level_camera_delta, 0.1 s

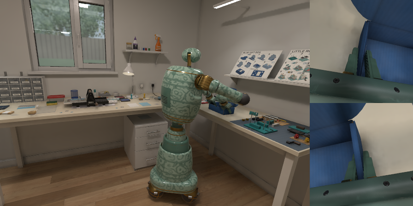R 757 476 1556, 61 75 24, 38 -1 -93, 9. L 677 462 1747, 62 74 25, 38 0 -93, 15. Base. Camera 501, 1 26 97, 100 -4 0

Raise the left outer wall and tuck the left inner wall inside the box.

R500503501500500498499 L500503502501499501492 B500500500
